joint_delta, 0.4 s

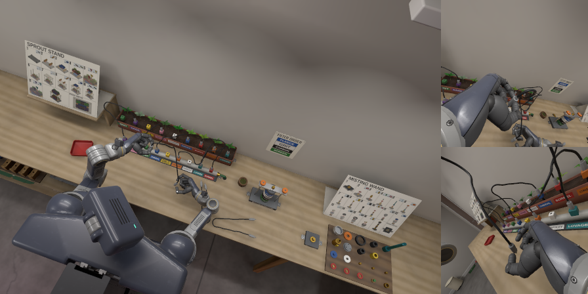R joints -31 10 52 85 74 -89 -4, 441 -54 134, -27 95 -18, 96 27 -2, 18, tips 17 24 106, 17 70 108, 6 43 74, -10 40 66, -21 39 59. L joints 19 56 -22 127 45 -102 83, 450 53 437, 23 -82 -52, -97 -26 -2, 2, tips 17 -34 106, 19 -57 108, 6 -45 63, -10 -43 56, -22 -42 51. Torso joints 568. Base. Camera -75 -263 1471, 53 3 -85, 29 -94 15

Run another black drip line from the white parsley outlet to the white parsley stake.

R492496497506503510505493t501505500i501495500m500500500r500500500l500500500 L500500500500500500500498t502485493i504518488m500501500r500500500l501501501 B500500500
